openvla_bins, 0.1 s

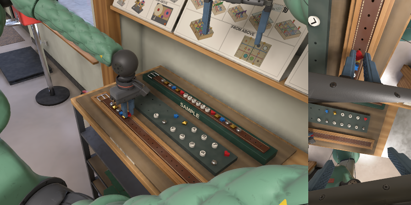R 177 -159 594, -1 80 59, 88 29 -37, 110. L -97 38 970, -1 80 60, -78 37 -51, 17. Camera 683, 1 -80 -59

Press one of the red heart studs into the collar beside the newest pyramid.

128 128 128 128 128 128 255 128 131 131 128 128 128 0
